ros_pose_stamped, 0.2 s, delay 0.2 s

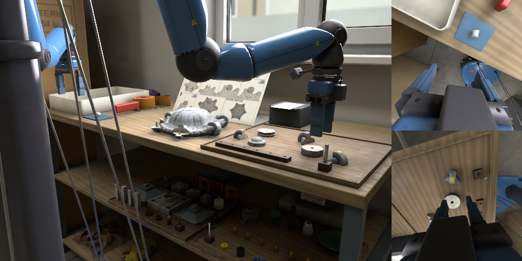R 352 -522 87, 0 1 -100, -95 31 0, 44. L 438 414 120, 0 0 -100, 0 -100 0, 94. Base. Camera -498 -594 296, 87 43 -25, 44 -90 -1
right_pose: {position: {x: 0.3516, y: -0.5224, z: 0.0866}, orientation: {x: -0.588, y: 0.809, z: 0.001, w: 0.003}}
right_gripper: {position: 0.0445}
left_pose: {position: {x: 0.4383, y: 0.4139, z: 0.1204}, orientation: {x: 1.000, y: 0.001, z: 0.001, w: 0.000}}
left_gripper: {position: 0.0940}
base: {forward: 0.0000, left: 0.0000, turn_left: 0.000}

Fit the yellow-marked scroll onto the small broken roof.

right_pose: {position: {x: 0.3339, y: -0.5771, z: 0.0742}, orientation: {x: -0.462, y: 0.887, z: 0.000, w: 0.001}}
base: {forward: 0.0001, left: 0.0002, turn_left: 0.000}
